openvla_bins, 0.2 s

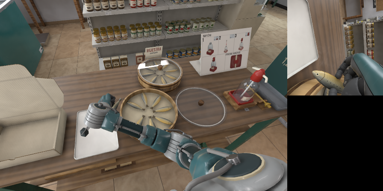R -144 64 706, 48 23 85, -61 -60 51, 12, tips 18 28 107, 18 65 108, 7 45 63, -10 43 56, -22 42 51. Base. Camera 1498, 0 -65 -76

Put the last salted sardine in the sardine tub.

151 128 128 127 145 151 0 128 128 128 128 128 128 128 128 128 128 128 128 128 128 128 128 128 128
